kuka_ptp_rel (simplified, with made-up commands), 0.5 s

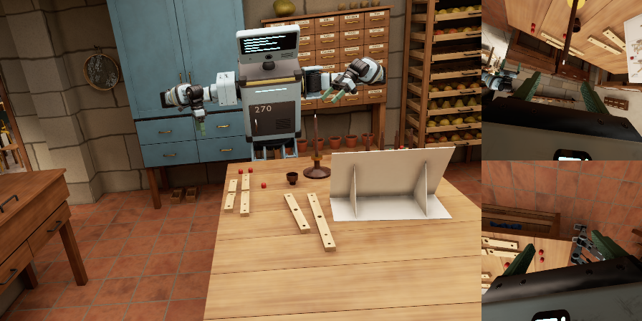R joints 11 88 27 135 99 -102 -65, 313 -392 1028, 0 0 -100, -94 -34 0, 110. L joints 118 78 -75 116 -52 59 -33, 458 253 1162, 30 -77 -57, 93 36 0, 78. Torso joints 436. Base. Camera 2177 -93 1567, -93 -5 -36, -1 99 -11

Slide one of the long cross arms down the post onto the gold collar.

R: PTP_REL {A1 0.02, A2 0.22, A3 0.00, A4 0.17, A5 0.15, A6 0.14, A7 0.23}
L: PTP_REL {A1 -0.05, A2 0.19, A3 0.02, A4 0.00, A5 0.17, A6 0.03, A7 -0.22}
SET_base({forward -6.7, left -51.1, turn_left 2.54})
